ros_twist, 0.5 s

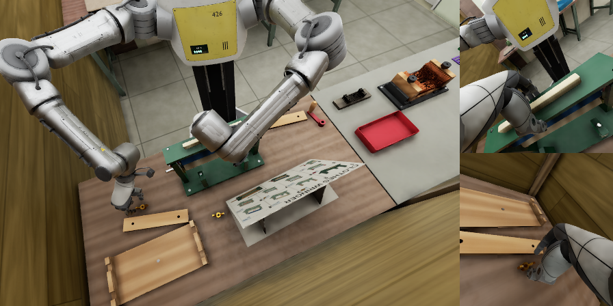R 655 -374 883, 1 0 -100, 83 -55 0, 21, tips 14 25 134, 17 77 136, 6 47 80, -11 43 72. L 512 -41 1063, 0 2 -100, 97 25 1, 55, tips 12 -13 134, 25 -85 135, 7 -85 135, -11 -85 131. Base. Camera 896 -8 1687, -44 2 -90, 15 99 -5

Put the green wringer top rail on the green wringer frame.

right_twist: {linear: {x: 0.000, y: 0.000, z: 0.000}, angular: {x: 0.00, y: 0.00, z: 0.00}}
right_gripper: {position: 0.021}
right_thumb: {thumb_x: 0.000, thumb_y: 0.000, thumb_z: 0.000}
right_index: {index_x: 0.000, index_y: 0.000, index_z: 0.000}
right_middle: {middle_x: 0.000, middle_y: 0.000, middle_z: 0.000}
right_ring: {ring_x: 0.000, ring_y: 0.000, ring_z: 0.000}
left_twist: {linear: {x: -0.001, y: -0.001, z: -0.018}, angular: {x: 0.00, y: 0.00, z: 0.00}}
left_gripper: {position: 0.041}
left_thumb: {thumb_x: -0.002, thumb_y: 0.000, thumb_z: 0.000}
left_index: {index_x: 0.000, index_y: 0.000, index_z: 0.000}
left_middle: {middle_x: 0.000, middle_y: 0.000, middle_z: 0.000}
left_ring: {ring_x: 0.000, ring_y: 0.000, ring_z: 0.000}
cmd_vel: {linear: {x: 0.000, y: 0.000}, angular: {z: 0.000}}
